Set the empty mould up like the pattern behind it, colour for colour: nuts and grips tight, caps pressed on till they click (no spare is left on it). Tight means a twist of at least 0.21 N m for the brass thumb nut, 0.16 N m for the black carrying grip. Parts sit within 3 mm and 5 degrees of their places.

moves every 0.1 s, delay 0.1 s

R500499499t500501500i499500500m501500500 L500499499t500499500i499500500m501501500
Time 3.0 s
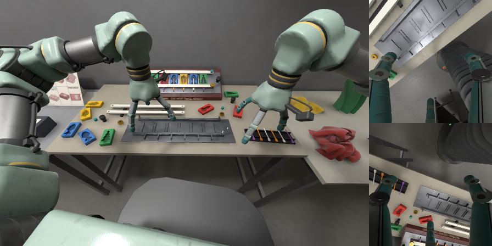C547 R559575319500600500401500517142t500418647i571541647m429541647e618536287 L470577333500600500599500483142t500582647i571459647m429459647e403532320

R510504503t500509500i492496500m508496500 L492504507t500491500i492505500m508505500
R525511510t500512500i490494500m510494500 L481513519t500488500i490506500m510506500
R544520518t500511500i491494500m509494500 L467523533t500489500i490506500m510505500
R558527524t500507499i491495499m509495499 L457530544t500492500i491505500m510505500
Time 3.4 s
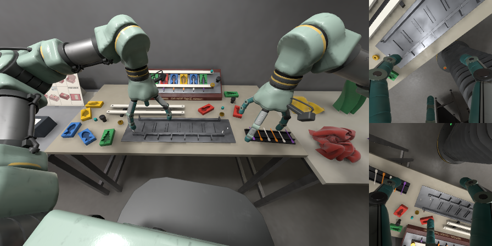C547 R564577321500600500401500517127t500429647i562536647m438536647e620537286 L467579336500600500599500483127t500572647i562464647m438464647e401533320

R566531528t500506500i491495500m509495500 L451534551t500494500i490505500m510505500
R569532529t500505500i491495500m509495500 L448536553t500495500i490505500m509506500
R570532529t500506500i490494500m510494500 L447537554t500495500i491506500m509506500
R570532529t500507500i490494500m510494500 L446536554t500493500i491506500m510506500
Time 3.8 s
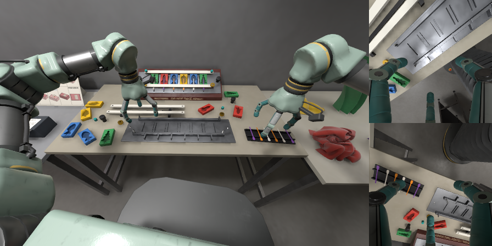C547 R584587330499600499401500517105t500436647i551530647m449530647e628542277 L452590353500600499599499483104t500563647i551470647m449471647e394539316

R570533528t500508500i490494500m510494500 L447537554t500492500i490506500m510506500
R570533529t500508500i490494500m510494500 L447536554t500491500i490506500m510506500
R570533529t500508500i490494500m510494500 L450535551t500492500i490506500m510506500
R570533529t500508500i490494500m510494500 L454531546t500492500i489506500m511506500
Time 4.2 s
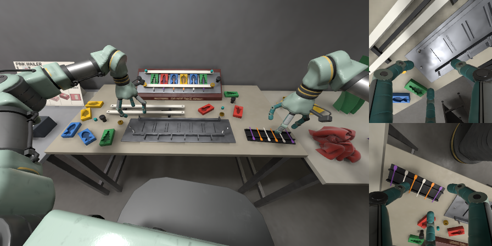C547 R607598339499600499401499517080t500446647i539522647m461522647e631546273 L435603371500600499599499483080t500553647i539478647m461478647e392544315

R566531528t500509500i489494500m511494500 L466523534t500492500i489506500m511506500
R560528525t500512500i491495500m509495500 L480513519t500489500i490505500m506503500
R544520518t500512500i495497500m505497500 Lt500488500i495503500m505503500
R525511510t500512500i497498500m503498500 Lt500487500i497502500m503502500
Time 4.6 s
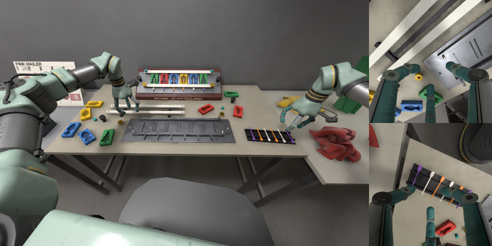C547 R629609348499600499401499517053t500459647i527516647m473516647e629550276 L424610382500600499599500483054t500542647i527484647m472484647e395548317

Rt500503499i495497498m505497498 Lt500498499i497502499m503502499
R501499500t500509497i485492494m515492494 Lt500493498i490506496m511506496
Rt500502500i498499500m502499500 Lt500495500i500500499m501500500
Rt500508499i494496498m506496498 Lt500494499i496503499m505503499
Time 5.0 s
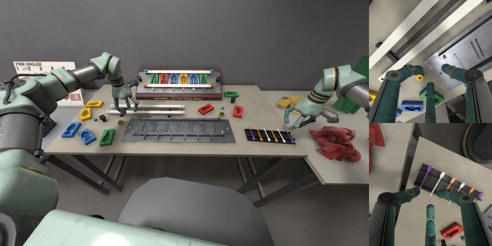C547 R633610350500600500401500517032t500469645i518511644m482511644e627551279 L424610382500600500599500483038t500532646i521488645m479488645e395548317

Rt500500502i508504503m492504503 Lt500490497i491505496m509506496
Rt500500501 Lt500500501i503498502m497498501
hold
R499497498 L501497498t500504502i508495503m492495503
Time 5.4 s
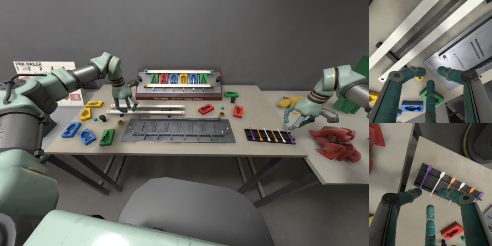C547 R633610350500600500401500517040t500471647i524513646m476513646e627551279 L424610382500600500599500483031t500526646i519489645m481489645e395548317

Ri501501500m499501500 Lm496498501
hold
hold
hold
B503499504
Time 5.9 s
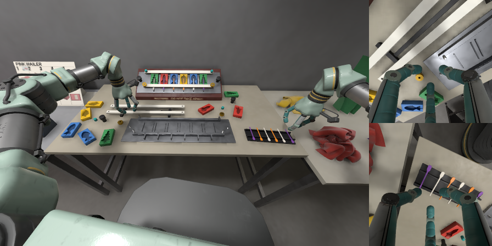C547 R633610350500600500401500517042t500471647i525515647m475515647e627551279 L424610382500600500599500483041t500529647i525486647m475486647e395548317

B511498515
B522497530
B533496544
B541495554
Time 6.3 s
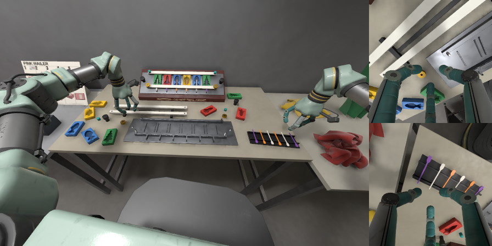C546 R633610351500600501402500517042t500471647i525515647m475515647e627551282 L424609383500600500599500483041t500529647i525486647m475486647e395548320

B546494561
L499499499 B547494563
B545494561
B540495555
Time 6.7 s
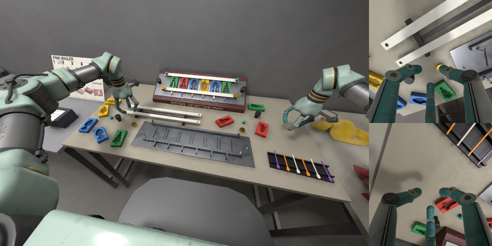C547 R633611350500600499401500517042t500471647i525515647m475515647e626551279 L424610382500600499599500483041t500529647i525486647m475486647e395548317

B533496545
B523497532
B512498516
hold
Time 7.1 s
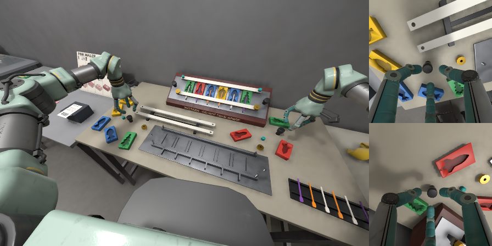C547 R633610349500600499401500517042t500471647i525515647m475515647e627551277 L424610381500600500599500483041t500529647i525485647m475486647e394548315

hold
hold
hold
hold
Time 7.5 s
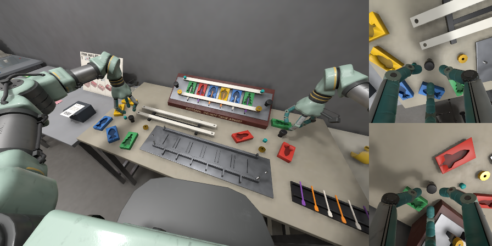C547 R633610350500600500402500517042t500471647i525515647m475515647e627551279 L424609382500600500599500483041t500529647i525485647m475486647e394548318

hold
hold
hold
R497510497 L496509494
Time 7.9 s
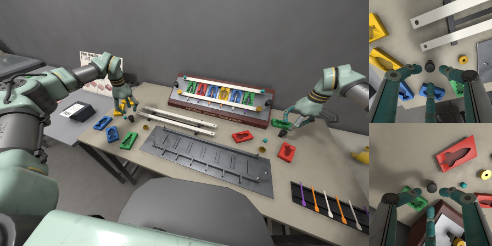C547 R633610350500600500401500517042t500471647i525515647m475515647e627551279 L424610382500600500599500483041t500529647i525485647m475486647e395548317

R495522499 L493521493
R495532499 L493531494
R496532500 L496532497
R498527499 L499527498
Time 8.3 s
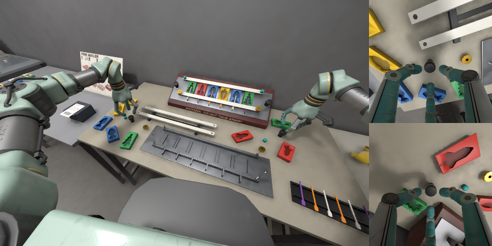C547 R632616350500600500401500517042t500471647i525515647m475515647e627554280 L423615381500600500599500483041t500529647i525485647m475486647e393551317

R499521498 L500521498
R500512498 L500511498
R500505498 L500505498
hold
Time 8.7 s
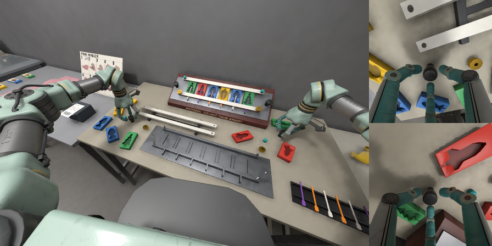C547 R631624350500600500401500517042t500471647i525515647m475515647e626559279 L423624380500600500599500483041t500529647i525485647m475486647e393555316

hold
hold
Rt500504500i496498500m504498500 L500499499t500495500i496502500m504502500
R500500499t500511500i490494500m510494500 L500500499t500492500i493504500m507504500
Rt500504499i496497499m504497499 Lt500496498i495503498m505503498
